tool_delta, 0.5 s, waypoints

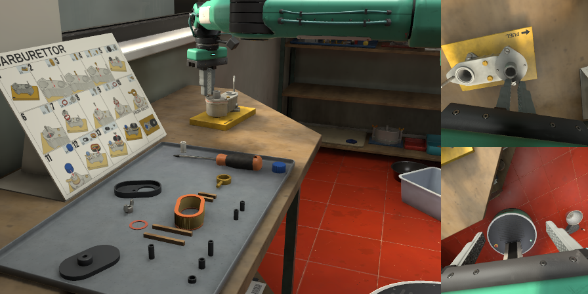R 336 145 1360, 0 100 0, 60 0 80, 110. L -35 308 1313, 0 100 0, -76 0 -65, 13. Base. Camera 404, 0 34 94, 100 -1 0

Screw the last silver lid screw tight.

R500500500 L499502498500500382500 B500500500
